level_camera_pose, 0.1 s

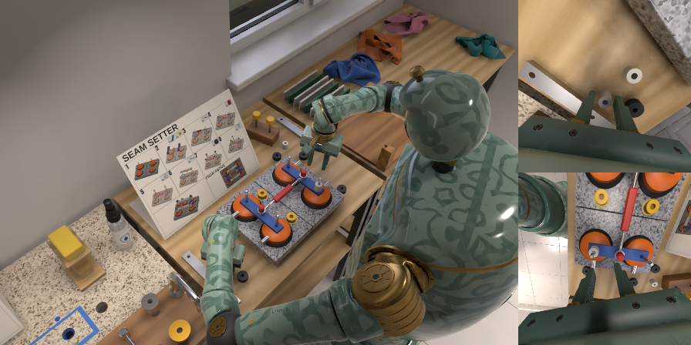R 193 942 825, 0 100 0, -92 0 39, 33. L -76 1101 556, 1 100 -1, 97 -1 -24, 33. Base. Camera 1123, 2 77 64, 100 -2 0
R548736456500600500408500539033 L481775389501600499597499476033 B500500500

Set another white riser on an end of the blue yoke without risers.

R545738467500600500403500523035 L481776389500600499597499476022
